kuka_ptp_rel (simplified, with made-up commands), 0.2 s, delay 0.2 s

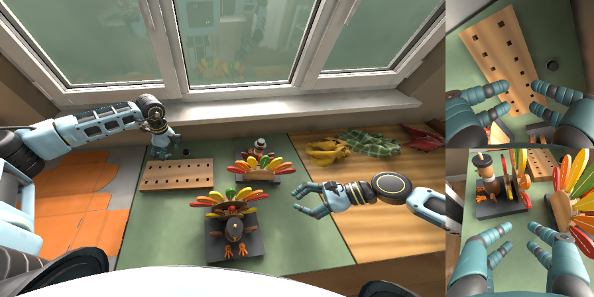R joints 83 96 -111 124 126 -50 2, 323 -231 134, 2 73 -69, 100 -1 2, 23, tips 19 -20 131, 19 20 131, -19 20 131, -19 -20 131. L joints 81 56 -91 100 -96 84 29, 480 261 137, -1 1 -100, 97 -26 -1, 27, tips 19 22 108, 19 -21 108, -19 -21 108, -19 22 108. Torso joints 688. Base. Camera 128 7 632, 62 6 -78, 9 -100 0

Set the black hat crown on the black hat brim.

R: PTP_REL {A1 0.04, A2 0.07, A3 0.05, A4 0.06, A5 -0.01, A6 -0.07, A7 0.06}
L: PTP_REL {A1 -1.39, A2 -4.65, A3 -0.53, A4 -7.99, A5 0.13, A6 -2.14, A7 14.93}
L: GRIP(29.7)
